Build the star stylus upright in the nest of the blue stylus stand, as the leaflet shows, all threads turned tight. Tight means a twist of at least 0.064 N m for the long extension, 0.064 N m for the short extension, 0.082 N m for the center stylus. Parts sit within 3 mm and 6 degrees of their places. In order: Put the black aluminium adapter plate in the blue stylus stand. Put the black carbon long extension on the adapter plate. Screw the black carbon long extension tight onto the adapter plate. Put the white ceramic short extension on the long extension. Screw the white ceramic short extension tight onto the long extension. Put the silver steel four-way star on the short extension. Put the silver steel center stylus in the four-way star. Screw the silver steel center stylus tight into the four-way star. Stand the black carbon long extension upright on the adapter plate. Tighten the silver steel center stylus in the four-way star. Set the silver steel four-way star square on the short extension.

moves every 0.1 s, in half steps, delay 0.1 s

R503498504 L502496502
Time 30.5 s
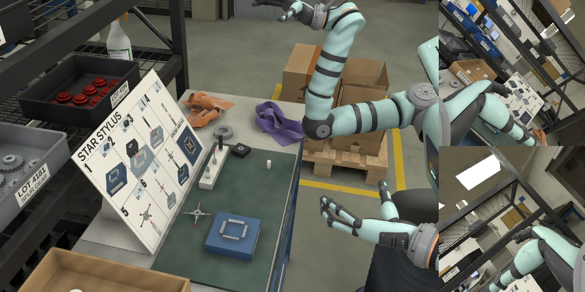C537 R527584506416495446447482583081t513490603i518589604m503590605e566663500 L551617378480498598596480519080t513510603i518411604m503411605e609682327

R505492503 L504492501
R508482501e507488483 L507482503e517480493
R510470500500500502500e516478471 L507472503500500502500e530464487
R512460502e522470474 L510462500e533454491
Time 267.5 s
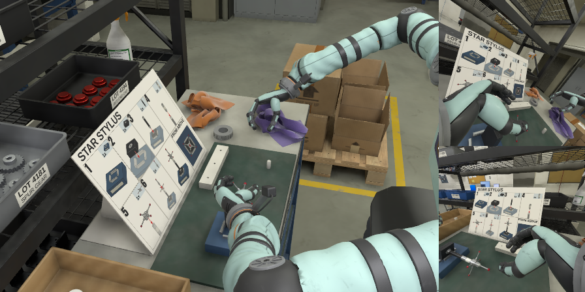C537 R524655486480571432404500528028t512519604i520559605m506560605e624601522 L512652425547530583587496451045t513489604i518432605m504432605e512600317

L583516533477544497500
L582520527469542499500
L575526522464538505500e499526538
L562530515459534512500e501534538
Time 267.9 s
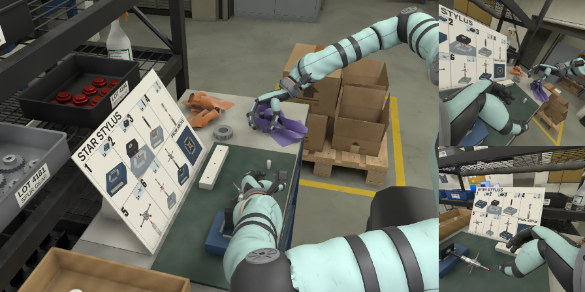C537 R524655486480571432404500528028t512519604i520559605m506560605e624601522 L529657431571543556568482429045t513489604i518432605m504432605e511604325

L539532512455524519500e502534540
L517528509455514526500e504530544
L492522507456502532500e507530544
L470514508460490539500e508526546
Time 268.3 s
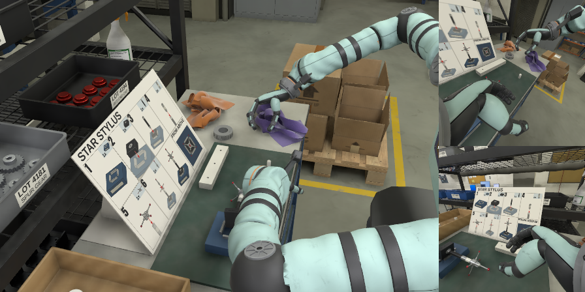C537 R524655486480571432404500528028t512519604i520559605m506560605e624601522 L535665434566571525563467429045t513489604i518432605m504432605e512611334

L452502509465482543500e510524545
L440488509472474544500e510524542
L435476507478468542500e511522540
L436468505484466541500e511522535
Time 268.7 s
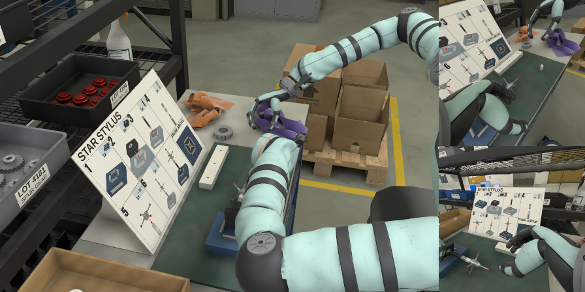C537 R524656486480571432404500528028t512519604i520559605m506560605e624601522 L521665436537592516583475450045t513489604i518432605m504432605e514617343

L441462502491468537500e511518531
L451464498496472533500e510514526
L460468495497476527500e510512522
L472474495498482520500e507508517
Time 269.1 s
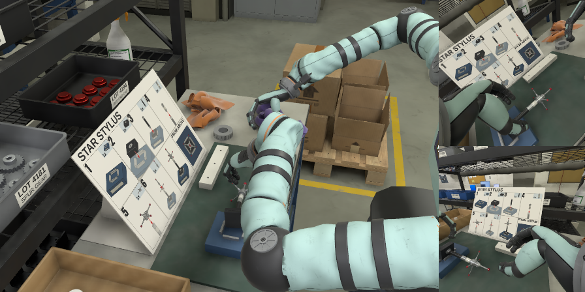C537 R524655486480571432404500528028t512519604i520559605m506560605e624601522 L510658437513598517595493469045t513489604i518432605m504432605e516620348

L484484496498488513500e504504511
L495492496e501502506
L501496497
hold
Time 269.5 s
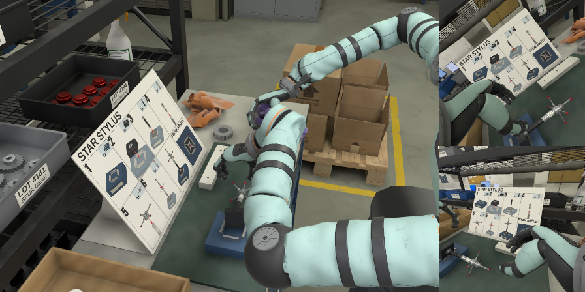C537 R524656486480571432404500528028t512519604i520559605m506560605e624601522 L506655436504599517597500476045t513489604i518432605m504432605e517620349

hold
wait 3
L501498495
hold
L502496496
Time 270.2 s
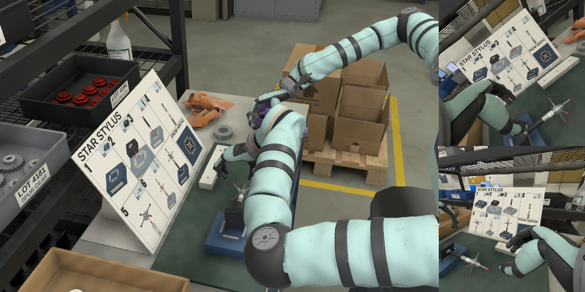C537 R524655486480571432404500528028t512519604i520559605m506560605e624601522 L506656436504599517597500476045t513489604i518432605m504432605e517620349

hold
hold
L502504503496500500500t500495500i500505500m500504500
L502514508487498501500m500505500
L502524515477496500500t500495500i500505500
